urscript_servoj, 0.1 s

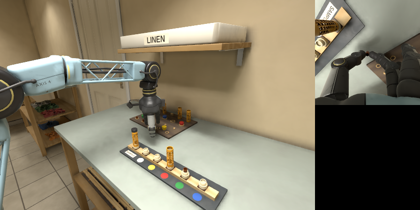R joints -5 13 7 84 -2 82 -49, 670 110 52, 1 0 -100, 49 87 1, 8, tips 0 -17 176, 30 101 174, 0 14 178, -30 103 173. Torso joints 78. Camera 358 -481 416, 48 81 -33, 85 -52 -5
servoj([-0.0798, 0.2272, 0.1241, 1.4715, -0.0299, 1.4337, -0.8560])
rq_move(242)
set_thumb([0.000, -0.017, 0.176])
set_index([0.030, 0.101, 0.174])
set_middle([0.000, 0.014, 0.178])
set_ring([-0.030, 0.103, 0.173])
set_torso([0.078])

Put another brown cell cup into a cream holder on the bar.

servoj([-0.0357, 0.1414, 0.0967, 1.5400, -0.0179, 1.4582, -0.8748])
rq_move(255)
set_thumb([0.000, -0.011, 0.174])
set_index([0.030, 0.099, 0.175])
set_middle([0.000, 0.006, 0.175])
set_ring([-0.030, 0.101, 0.174])
